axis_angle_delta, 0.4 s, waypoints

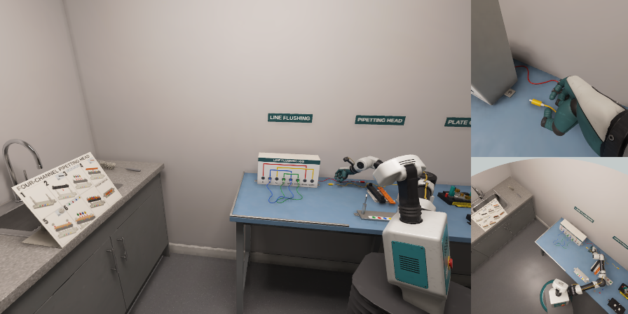R 563 -560 37, 34 31 -89, 68 -73 0, 10, tips 17 30 106, 18 65 108, 7 44 74, -10 40 66, -21 39 59. Base. Camera 22 954 746, 66 -67 -34, -71 -70 0

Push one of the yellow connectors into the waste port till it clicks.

position: 0.2 0.1 -0.5; rotation: 0.12 0.18 0.98 0.5; gripper: 1.0; thumb: 0.1 0.0 0.0; index: 0.0 0.0 0.0; middle: 0.0 0.0 0.0; ring: 0.0 0.0 0.0; little: 0.0 0.0 0.0
base: 0.0 0.0 0.0
